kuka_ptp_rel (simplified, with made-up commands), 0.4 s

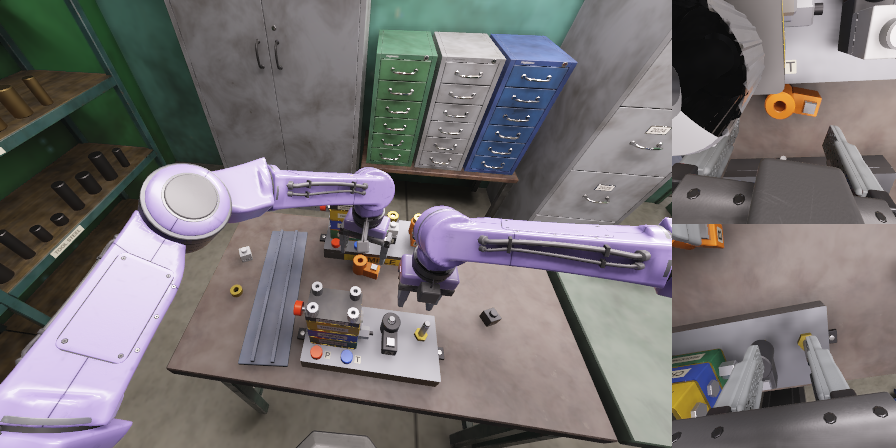R joints 110 45 65 122 -58 -87 -79, 409 -134 138, 0 1 -100, -6 -100 -1, 46. L joints 105 -3 53 64 -35 -78 59, 554 -29 96, -1 0 -100, -29 -96 0, 90. Torso joints 795. Base. Camera 128 6 670, 67 5 -74, 8 -100 0

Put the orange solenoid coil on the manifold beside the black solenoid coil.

R: PTP_REL {A1 -3.03, A2 7.50, A3 -0.58, A4 -9.70, A5 -1.26, A6 -1.61, A7 -17.03}
L: PTP_REL {A1 -1.51, A2 -1.28, A3 -0.39, A4 -1.72, A5 -0.42, A6 0.61, A7 -0.27}
